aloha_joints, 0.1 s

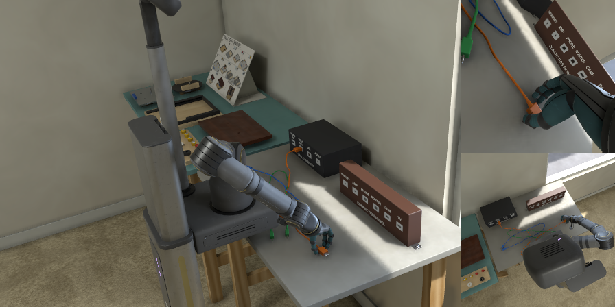R joints 125 55 55 134 -22 17 -80, 256 -206 13, 0 0 -100, 94 33 0, 33, tips 13 17 105, 20 63 106, 5 62 105. Torso joints 573. Base. Camera -404 -1406 1080, 29 84 -46, 92 -38 -12
[2.184, 0.966, 0.954, 2.343, -0.390, 0.291, -1.399, 0.41, 0.013, 0.017, 0.105, 0.020, 0.063, 0.106, 0.005, 0.062, 0.105, 0.573, 0.000, 0.000, 0.000]

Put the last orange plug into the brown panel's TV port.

[2.179, 0.957, 0.951, 2.349, -0.389, 0.276, -1.392, 0.28, 0.013, 0.023, 0.105, 0.020, 0.056, 0.106, 0.005, 0.057, 0.105, 0.573, 0.000, 0.000, 0.000]
